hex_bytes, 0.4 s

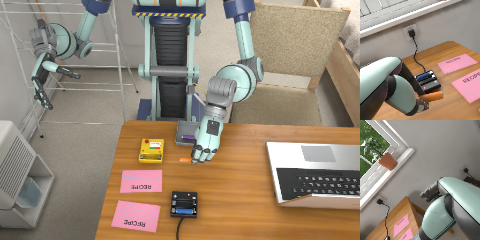R -352 551 588, 79 30 -53, -60 21 -78, 96, tips 15 -12 123, 21 106 124, 4 106 125, -13 107 122. L 40 677 430, -30 95 -12, 4 14 99, 2, tips 16 -34 125, 16 -59 126, 6 -44 68, -10 -41 61. Camera 765, 0 76 65, 100 0 0

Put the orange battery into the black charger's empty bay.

8008008008008008000008008008008008008008008008008008008007C74569267615BA7BCFFF800800800800800800800800800800800800
